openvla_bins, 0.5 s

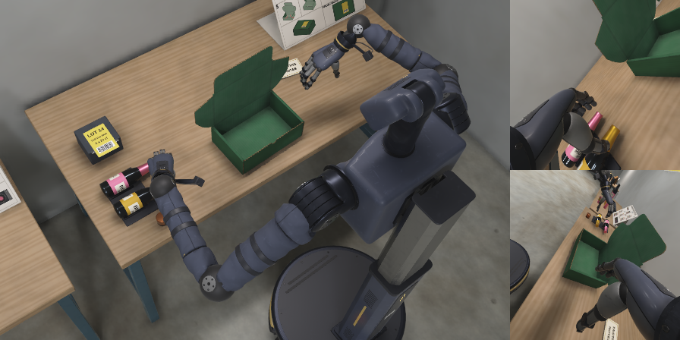R 224 -301 1965, -6 53 85, -90 33 -27, 96, tips 15 -12 123, 21 106 124, 4 106 126, -12 106 122, -28 104 102. L -273 10 1835, -11 31 94, 12 95 -29, 72, tips 15 -3 125, 21 -90 126, 4 -90 126, -13 -91 122, -27 -92 108. Base. Camera 2502, 4 -52 -86

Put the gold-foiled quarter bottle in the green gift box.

128 128 128 128 128 128 255 128 128 128 128 128 128 128 128 128 128 128 128 128 128 128 76 159 118 145 94 68 192 128 128 128 128 128 128 128 128 128 128 128 128 128 128 128 128 128 128
